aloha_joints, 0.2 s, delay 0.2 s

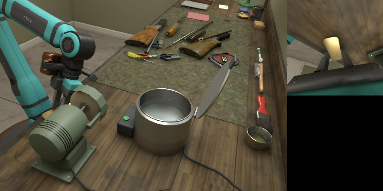R joints 13 -35 133 -23 87 105, 262 -138 15, -18 -37 -91, 90 -44 0, 37. Camera 711 -627 540, -25 77 -58, 93 36 9
[0.231, -0.606, 2.329, -0.409, 1.520, 1.833, 0.34]

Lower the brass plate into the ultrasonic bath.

[0.223, -0.616, 2.302, -0.414, 1.531, 1.765, 0.25]
